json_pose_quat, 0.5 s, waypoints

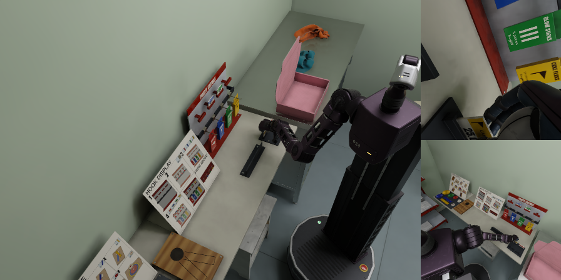R 111 -578 49, -39 -30 -87, 49 -87 8, 8, tips 13 29 105, 20 50 105, 5 49 106, -8 34 56, -18 33 50. Base. Camera 1028 447 1527, -32 -58 -75, -84 54 -6
{"arm": {"position": [0.111, -0.578, 0.049], "rotation": [0.099, 0.938, 0.237, -0.231], "gripper": 0.008, "thumb": [0.013, 0.029, 0.105], "index": [0.020, 0.050, 0.105], "middle": [0.005, 0.049, 0.106], "ring": [-0.008, 0.034, 0.056], "little": [-0.018, 0.033, 0.050]}, "base": [0.000, 0.000, 0.000]}

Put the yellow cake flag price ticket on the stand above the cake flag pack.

{"arm": {"position": [0.111, -0.577, 0.059], "gripper": 0.000, "thumb": [0.014, 0.038, 0.103], "index": [0.019, 0.043, 0.105], "middle": [0.005, 0.043, 0.104], "ring": [-0.008, 0.034, 0.055], "little": [-0.017, 0.033, 0.050]}}
